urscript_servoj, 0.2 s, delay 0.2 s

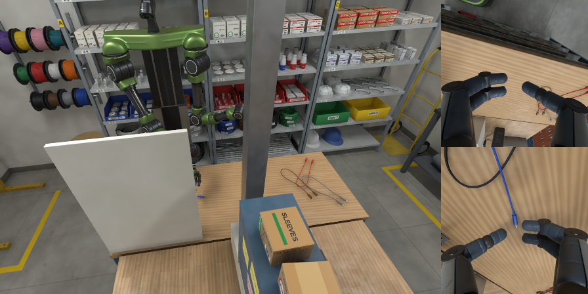R joints -40 26 72 -31 -73 -115, 569 134 78, 2 13 -99, -94 34 3, 22, tips 0 -20 130, 12 19 130, -12 18 131. L joints 50 -10 130 -22 -83 -131, 304 521 151, 22 4 -97, -17 99 0, 22, tips 0 20 130, 12 -19 131, -12 -19 130. Torso joints 748. Base. Camera 1506 174 1113, -78 9 -63, 14 99 -3
servoj([-0.6975, 0.4533, 1.2631, -0.5347, -1.2820, -2.0119]) # right
rq_move(211) # right
set_thumb([0.000, -0.020, 0.130]) # right
set_index([0.012, 0.019, 0.130]) # right
set_middle([-0.012, 0.018, 0.131]) # right
servoj([0.8763, -0.1796, 2.2643, -0.3880, -1.4561, -2.2790]) # left
rq_move(211) # left
set_thumb([0.000, 0.020, 0.130]) # left
set_index([0.012, -0.019, 0.131]) # left
set_middle([-0.012, -0.019, 0.130]) # left
set_torso([0.748])
set_base([0.000, 0.000, 0.0000])

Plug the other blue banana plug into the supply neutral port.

servoj([-0.7191, 0.4943, 1.1728, -0.5485, -1.2280, -2.0007]) # right
set_index([0.012, 0.019, 0.131]) # right
servoj([0.8762, -0.1804, 2.2656, -0.3875, -1.4568, -2.2791]) # left
set_index([0.012, -0.020, 0.130]) # left
set_middle([-0.012, -0.020, 0.130]) # left
set_base([0.000, 0.000, -0.0002])
